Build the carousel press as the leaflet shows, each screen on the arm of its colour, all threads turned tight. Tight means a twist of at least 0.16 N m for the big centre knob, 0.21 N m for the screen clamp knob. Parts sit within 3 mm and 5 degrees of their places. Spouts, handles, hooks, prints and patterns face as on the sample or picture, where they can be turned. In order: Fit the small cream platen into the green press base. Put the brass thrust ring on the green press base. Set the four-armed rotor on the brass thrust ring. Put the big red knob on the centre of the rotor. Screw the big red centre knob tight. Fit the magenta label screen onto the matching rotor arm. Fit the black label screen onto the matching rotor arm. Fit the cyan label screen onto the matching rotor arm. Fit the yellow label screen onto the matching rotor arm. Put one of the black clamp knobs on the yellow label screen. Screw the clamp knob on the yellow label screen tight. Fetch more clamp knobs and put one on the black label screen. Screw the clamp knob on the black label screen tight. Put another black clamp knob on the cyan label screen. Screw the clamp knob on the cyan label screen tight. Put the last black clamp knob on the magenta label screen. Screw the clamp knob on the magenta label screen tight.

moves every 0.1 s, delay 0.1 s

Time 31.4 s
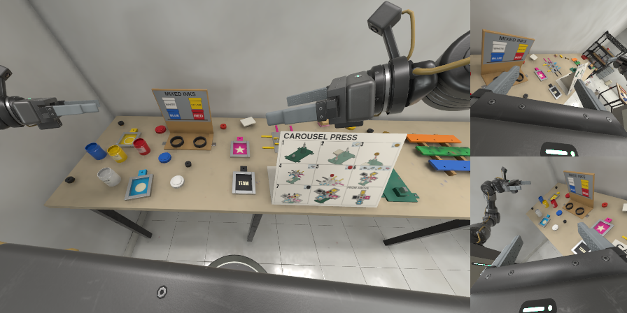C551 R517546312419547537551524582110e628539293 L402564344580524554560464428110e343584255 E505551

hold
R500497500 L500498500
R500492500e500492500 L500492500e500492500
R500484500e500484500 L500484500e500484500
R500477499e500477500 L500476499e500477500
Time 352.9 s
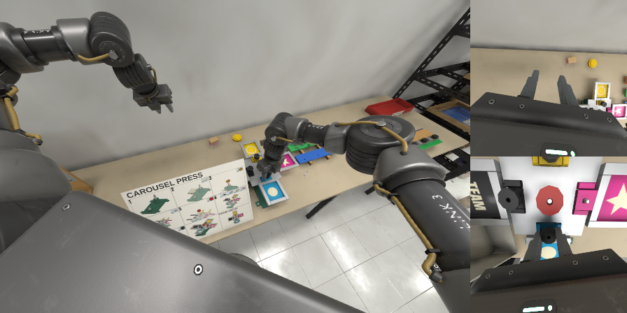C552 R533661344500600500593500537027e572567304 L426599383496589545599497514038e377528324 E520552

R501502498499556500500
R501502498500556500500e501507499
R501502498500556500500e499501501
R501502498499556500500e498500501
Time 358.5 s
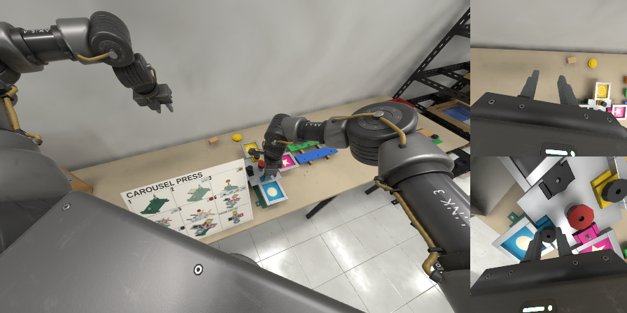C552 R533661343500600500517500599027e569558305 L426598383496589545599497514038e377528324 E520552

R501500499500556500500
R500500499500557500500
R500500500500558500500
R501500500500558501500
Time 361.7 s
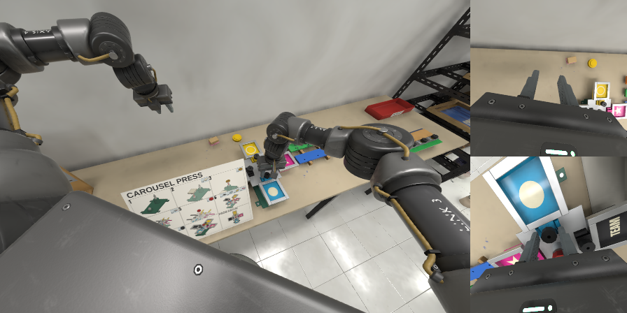C552 R534661344500600501402500479038e573569304 L426599383496589545599497514038e376528325 E520552

R500500500499444500500
R500500499499445500500
R500499499500445500500
R501499500500445500500e494483501
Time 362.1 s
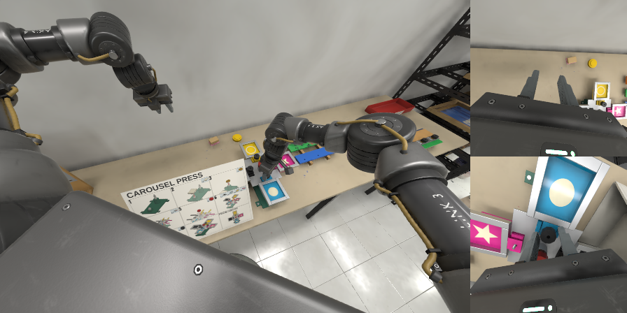C552 R534661344500600500445500417038e571563305 L426599383496589545599497514038e377528325 E520552

R500500499500445500500
R500500500500445500500e495490501
R500500499500444500500e501498499
R500499500500445500500e502502499
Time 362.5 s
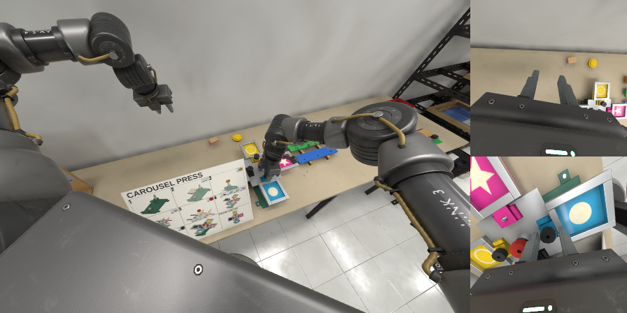C552 R534661344500600500519500402038e569558306 L426599383496589545599497514038e377528325 E520552

R501500500500445500500
R501500500500444500500e499499500
R500500500500445500500e500500499
R499500499500445500500e501502500
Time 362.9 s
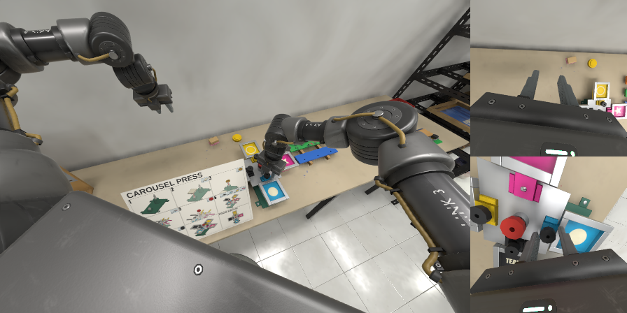C552 R534661344500600500588500452038e569558305 L426599383496589545599497514038e376528325 E520552

R500500500500444500500e499498500
R501500500500444500500e501501500
R501500500500445500500e501500499
R500500499500445500500e501500499
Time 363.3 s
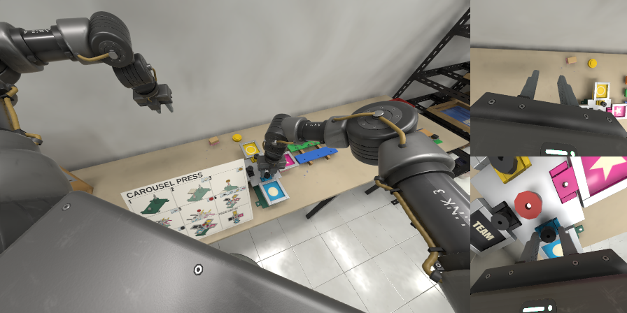C552 R534661343500600500596500527038e569558305 L426599383496589545599497514038e377528325 E520552

R500499500500445500500e499499501
R500500500500444500500e501502500
R500500500500446500500e502502499
R500500499500454500500
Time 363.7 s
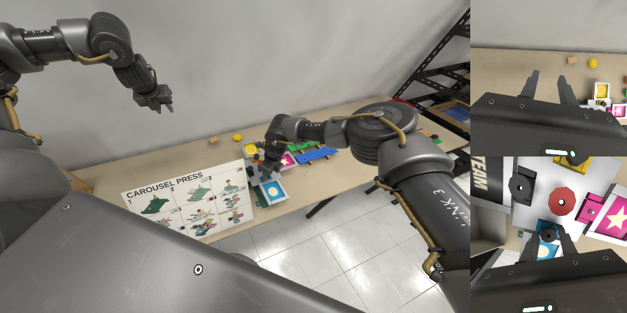C552 R534661344500600500557500582038e569558305 L426599383496589545599497514038e377528325 E520552

R500500499500466500462
R500500500500480500500
hold
hold
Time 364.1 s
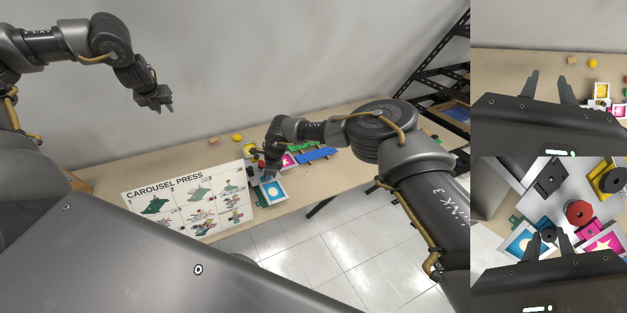C552 R534661344500600500519500598027e568557306 L426599383496589545599497514038e376528325 E520552

hold
hold
R500499499499502500500
R500500499499512500500
R500500499500525500500
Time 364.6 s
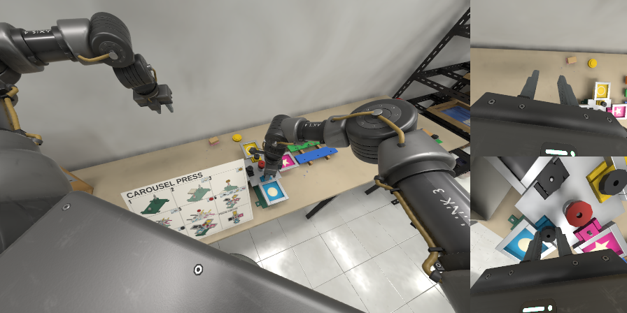C552 R534661344500600500520500598027e568557306 L426599383496589545599497514038e376528325 E520552

R501500499500539500500
R501500499500549501500
R501500500500553501500
R501500500500555500500
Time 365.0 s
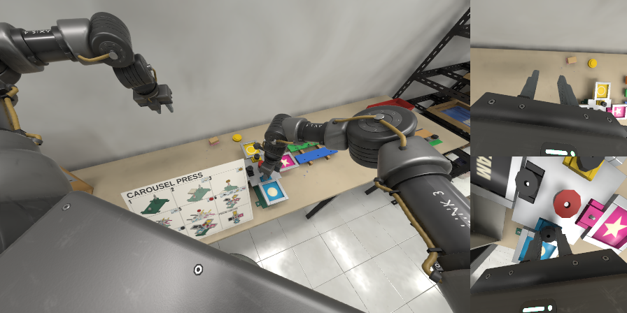C552 R534661343500600500571500570027e571562305 L426599383496589545599497514038e377528324 E520552

R501500500500555500500
R500500500500555500500
R500500500500555500500
R500500500500555501500
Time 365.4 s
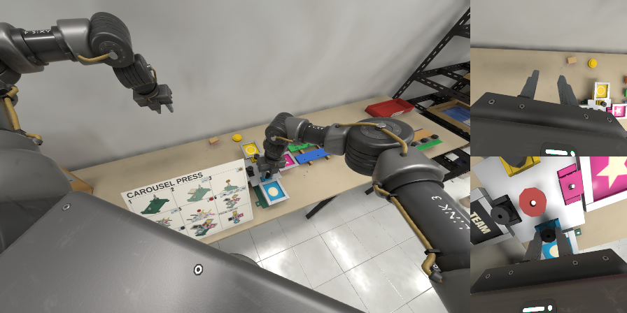C552 R534661343501600500600499501027e572568304 L426599383496589545599497514038e377528325 E520552

R500500500500555501500e503506499
R500500499500556500500e502499499
R500500499500555500500e501499500
R501500499500554500500e501502500
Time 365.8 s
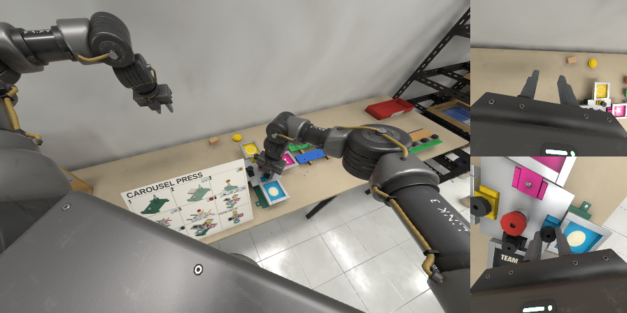C552 R534661344500600500572500430027e573569304 L426599383496589545599497514038e377528324 E520552

R501500499500555500500e502501499
R501500499500555500500e502500499
R501500498500555500500e500499501
R501500498500556500500e500501501
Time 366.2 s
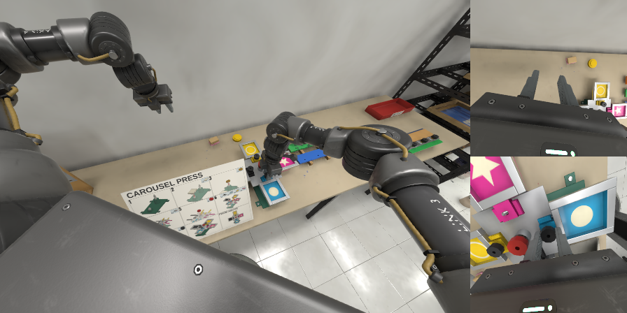C552 R534661344500600500513500401027e573570303 L426599383496589545599497514038e377528324 E520552

R501500498500555500500e501501500
R501500498500556500500e501500500
R501500497500555500500
R501500497500555500500e501500501
